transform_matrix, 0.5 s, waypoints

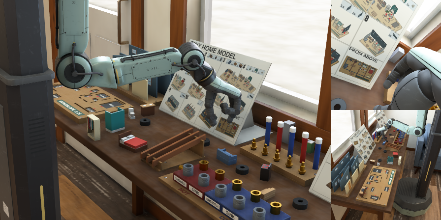R 500 -116 90, 3 0 -100, 98 -20 3, 23, tips 19 27 149, 20 86 150, 8 52 89, -14 48 79. Base. Camera -546 -1318 721, 53 77 -36, 83 -56 2
matrix: 0.198 0.980 0.029 0.500 0.980 -0.198 0.000 -0.116 0.006 0.028 -1.000 0.090; gripper: 0.023; thumb: 0.019 0.027 0.149; index: 0.020 0.086 0.150; middle: 0.008 0.052 0.089; ring: -0.014 0.048 0.079
base: 0.000 0.000 0.000

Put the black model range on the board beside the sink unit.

matrix: 0.696 0.718 0.028 0.495 0.718 -0.695 -0.027 -0.280 0.001 0.039 -0.999 0.076; thumb: 0.019 0.026 0.148; index: 0.020 0.085 0.150; ring: -0.014 0.049 0.079
